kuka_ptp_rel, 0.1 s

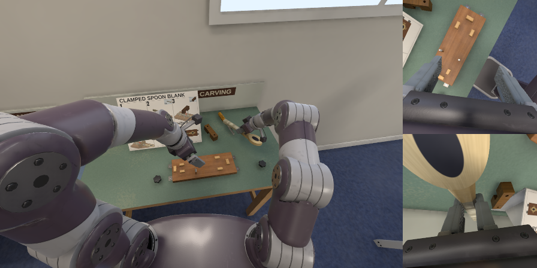R joints 13 40 28 70 55 32 -101, 611 -219 100, 42 35 -84, -66 75 -3, 23. L joints -19 1 -3 137 34 31 107, 344 25 273, 21 -38 -90, -90 -45 -3, 94. Torso joints 717. Base. Head 0 50. Camera 19 -1 769, 64 0 -77, 0 -100 0

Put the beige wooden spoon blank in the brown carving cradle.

R: PTP_REL {A1 -1.38, A2 -3.22, A3 1.49, A4 2.47, A5 -0.21, A6 1.81, A7 -3.45}
R: GRIP(0.2)
